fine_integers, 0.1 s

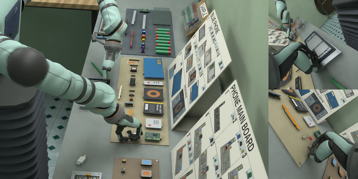R 518 -253 2, 0 0 -100, 97 26 0, 0, tips 15 30 90, 15 48 92, 5 37 58. L 413 74 21, -7 -2 -100, -2 100 -1, 8, tips 15 -24 90, 15 -54 91, 5 -36 60. Base. Camera 530 -1356 853, -1 86 -52, 100 4 5
51807,-25280,177,-19124,-24919,-58,0,1465,2975,8992,1534,4779,9161,538,3683,5801,41336,7448,2052,244,-30689,222,825,1473,-2425,9033,1463,-5401,9125,542,-3618,6000,0,0,0

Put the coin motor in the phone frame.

51776,-25257,154,-19119,-24925,-62,0,1460,3174,8895,1539,4479,9052,535,3679,5668,41328,7455,2058,245,-30688,220,851,1486,-2386,9042,1441,-5402,9120,542,-3622,6158,-1,2,1
